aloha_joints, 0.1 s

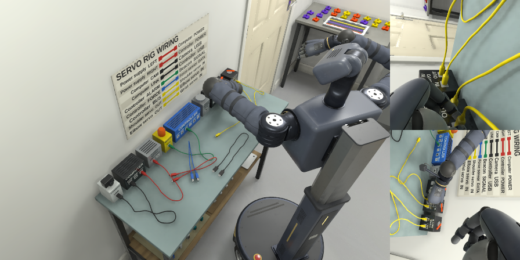R joints 95 73 -73 122 97 -54 -49, 508 -219 341, 67 -4 -74, 6 100 0, 17, tips 15 25 124, 15 69 125, 6 43 74, -10 40 66, -22 39 60. L joints 91 22 -127 81 20 -32 47, 693 101 43, 57 34 -75, -53 85 -2, 1, tips 15 -36 124, 16 -58 126, 6 -45 62, -10 -43 55, -22 -42 51. Torso joints 705. Base. Camera -530 743 1172, 64 -23 -73, -33 -94 0
[1.584, 0.380, -2.210, 1.420, 0.343, -0.557, 0.812, 0.01, 0.015, -0.036, 0.124, 0.016, -0.058, 0.126, 0.006, -0.045, 0.062, -0.010, -0.043, 0.055, -0.022, -0.042, 0.051, 1.656, 1.273, -1.277, 2.132, 1.689, -0.944, -0.851, 0.17, 0.015, 0.025, 0.124, 0.015, 0.069, 0.125, 0.006, 0.043, 0.074, -0.010, 0.040, 0.066, -0.022, 0.039, 0.060, 0.705, 0.000, 0.000, 0.000]

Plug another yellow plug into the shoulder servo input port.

[1.583, 0.381, -2.210, 1.418, 0.343, -0.553, 0.810, 0.00, 0.015, -0.041, 0.123, 0.017, -0.053, 0.125, 0.006, -0.044, 0.062, -0.010, -0.042, 0.056, -0.021, -0.041, 0.051, 1.655, 1.273, -1.277, 2.133, 1.689, -0.944, -0.851, 0.17, 0.015, 0.025, 0.124, 0.015, 0.068, 0.126, 0.006, 0.044, 0.075, -0.010, 0.040, 0.066, -0.021, 0.039, 0.060, 0.705, 0.000, 0.000, 0.000]
